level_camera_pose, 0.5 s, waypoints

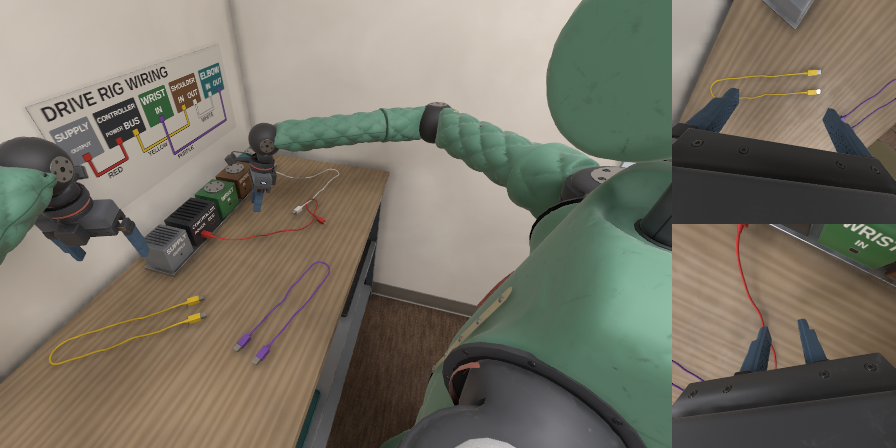R -246 567 784, -26 96 -8, -32 0 95, 36. L -439 432 439, -2 98 17, 100 0 9, 110. Base. Camera 1485, 0 64 77, 100 0 0
R439642446474596492468500595036 L390608360498598517600500509110 B500500500

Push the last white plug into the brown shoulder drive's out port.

R465647466480594472418499558036
